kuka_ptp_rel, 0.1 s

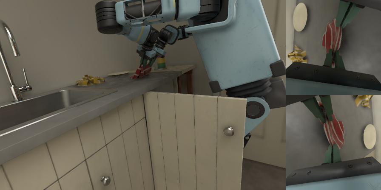R joints 105 34 -94 128 50 -77 7, 452 -65 992, 53 20 -82, 85 -4 53, 3. L joints 110 28 -99 124 52 -73 7, 457 26 994, 52 -24 -82, -84 4 -54, 9. Torso joints 466. Base. Camera -75 843 1064, 55 -80 -26, -84 -53 -12

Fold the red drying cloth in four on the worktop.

R: PTP_REL {A1 -0.38, A2 0.03, A3 0.03, A4 0.13, A5 0.90, A6 0.10, A7 0.20}
R: GRIP(0.7)
L: PTP_REL {A1 -0.26, A2 0.01, A3 -0.25, A4 0.48, A5 0.21, A6 0.07, A7 0.68}
L: GRIP(5.4)
